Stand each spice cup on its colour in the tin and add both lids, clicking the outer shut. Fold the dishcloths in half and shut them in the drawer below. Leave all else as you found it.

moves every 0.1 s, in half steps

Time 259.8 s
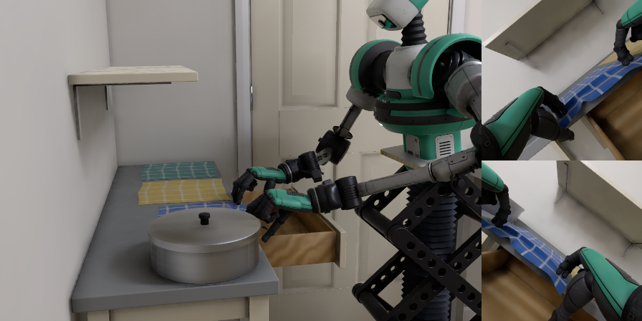C512 R499597571440577478428436475070t506477618i521562626m504563626r490542560l478541554e576579669 L506596523435576500576565500030t515483628i521438626m504437627r490460566l479461560e620542476

Lt503481498
Lt503481497
Lt503482496
Rt501507503 Lt503482494
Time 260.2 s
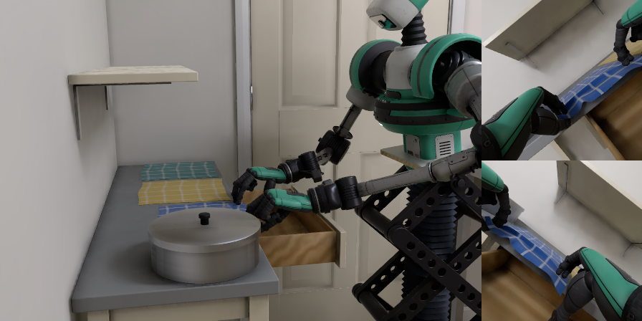C512 R499597571440577478428436475070t506477618i521562626m504563626r490542560l478541554e576579669 L506596523435576500576565500007t519459625i521438626m504437627r490460566l479461560e620542476

Rt502512505 Lt502485494
Rt503513505 Lt502487494
Rt503518505 Lt502487493
Rt501515504 Lt502488493
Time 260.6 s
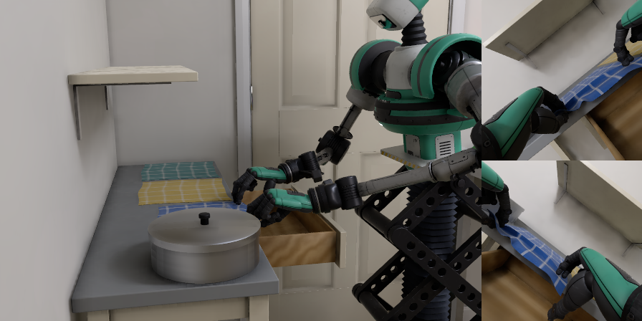C512 R499597571440577478428436475055t508492623i521562626m504563626r490542560l478541554e576579669 L506596523435576501576565500000t520449621i522434626m504438626r490460566l479461560e620542476

Rt502519503 Lt502489493
Rt502519502 Lt502489493i499506499
Rt503519501 Lt502489493
Rt503519499
